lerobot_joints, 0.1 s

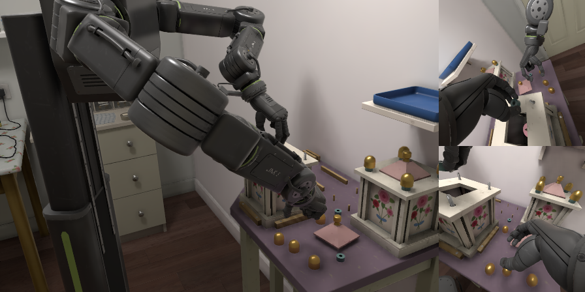R joints 72 52 -115 98 100 -12 9, 449 -140 94, -29 40 -87, 87 49 -6, 33, tips 12 17 105, 20 62 105, 5 62 105, -8 34 56, -17 33 50. L joints 81 28 -106 125 34 -67 78, 402 -19 211, 0 1 -100, -83 56 0, 11, tips 13 -28 104, 20 -51 105, 5 -52 105, -9 -35 47, -18 -35 43. Torso joints 850. Base. Camera 352 -877 555, -8 92 -37, 100 6 -6
{"right_j1.pos": 71.6, "right_j2.pos": 52.2, "right_j3.pos": -115.5, "right_j4.pos": 97.8, "right_j5.pos": 99.8, "right_j6.pos": -12.1, "right_j7.pos": 9.4, "right_grip.pos": 40, "right_thumb_x.pos": 12.2, "right_thumb_y.pos": 16.5, "right_thumb_z.pos": 104.8, "right_index_x.pos": 19.9, "right_index_y.pos": 61.8, "right_index_z.pos": 105.4, "right_middle_x.pos": 5.3, "right_middle_y.pos": 61.6, "right_middle_z.pos": 104.9, "right_ring_x.pos": -8.0, "right_ring_y.pos": 34.1, "right_ring_z.pos": 55.8, "right_little_x.pos": -17.5, "right_little_y.pos": 33.2, "right_little_z.pos": 50.1, "left_j1.pos": 80.8, "left_j2.pos": 27.8, "left_j3.pos": -106.0, "left_j4.pos": 125.3, "left_j5.pos": 34.4, "left_j6.pos": -67.2, "left_j7.pos": 77.8, "left_grip.pos": 14, "left_thumb_x.pos": 12.9, "left_thumb_y.pos": -28.0, "left_thumb_z.pos": 103.9, "left_index_x.pos": 19.6, "left_index_y.pos": -51.4, "left_index_z.pos": 104.6, "left_middle_x.pos": 5.0, "left_middle_y.pos": -51.8, "left_middle_z.pos": 104.9, "left_ring_x.pos": -8.8, "left_ring_y.pos": -35.2, "left_ring_z.pos": 47.4, "left_little_x.pos": -18.2, "left_little_y.pos": -34.6, "left_little_z.pos": 42.8, "t1.pos": 849.6, "forward.pos": 0.0, "left.pos": 0.0, "turn_left.pos": 0.0}

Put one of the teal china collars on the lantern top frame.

{"right_j1.pos": 71.7, "right_j2.pos": 52.2, "right_j3.pos": -115.6, "right_j4.pos": 97.9, "right_j5.pos": 99.7, "right_j6.pos": -12.1, "right_j7.pos": 9.6, "right_grip.pos": 41, "right_thumb_x.pos": 12.3, "right_thumb_y.pos": 16.5, "right_thumb_z.pos": 104.8, "right_index_x.pos": 19.7, "right_index_y.pos": 62.3, "right_index_z.pos": 105.4, "right_middle_x.pos": 5.3, "right_middle_y.pos": 61.5, "right_middle_z.pos": 104.9, "right_ring_x.pos": -8.0, "right_ring_y.pos": 34.1, "right_ring_z.pos": 55.8, "right_little_x.pos": -17.3, "right_little_y.pos": 33.2, "right_little_z.pos": 50.2, "left_j1.pos": 77.4, "left_j2.pos": 23.9, "left_j3.pos": -106.5, "left_j4.pos": 122.6, "left_j5.pos": 30.9, "left_j6.pos": -68.2, "left_j7.pos": 80.3, "left_grip.pos": 0, "left_thumb_x.pos": 13.6, "left_thumb_y.pos": -37.4, "left_thumb_z.pos": 101.1, "left_index_x.pos": 18.8, "left_index_y.pos": -48.0, "left_index_z.pos": 103.8, "left_middle_x.pos": 4.9, "left_middle_y.pos": -46.1, "left_middle_z.pos": 102.7, "left_ring_x.pos": -9.0, "left_ring_y.pos": -35.3, "left_ring_z.pos": 47.2, "left_little_x.pos": -17.8, "left_little_y.pos": -34.6, "left_little_z.pos": 42.7, "t1.pos": 849.6, "forward.pos": 0.1, "left.pos": 0.0, "turn_left.pos": 0.0}
